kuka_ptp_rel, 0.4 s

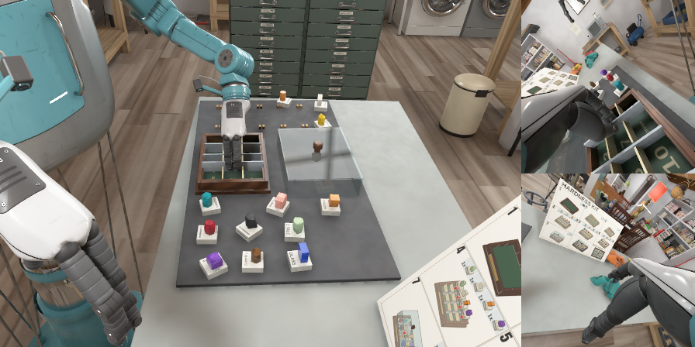R joints 49 33 -36 118 33 -103 45, 484 -190 295, 0 0 -100, 100 0 0, 96, tips 15 -12 123, 21 106 124, 4 106 125. L joints -23 44 3 112 75 -53 -53, 304 298 55, 6 -9 -99, -60 79 -11, 0, tips 15 -38 124, 21 -52 126, 4 -54 125. Torso joints 456. Base. Camera 721 -289 584, -40 68 -62, 85 52 2

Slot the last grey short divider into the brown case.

L: PTP_REL {A1 0.84, A2 -0.69, A3 -1.00, A4 -2.25, A5 0.93, A6 0.46, A7 -2.05}
L: SET_thumb({thumb_x 1.6, thumb_y -0.2, thumb_z 0.1})
L: SET_middle({middle_x -0.1, middle_y 1.8, middle_z -0.2})
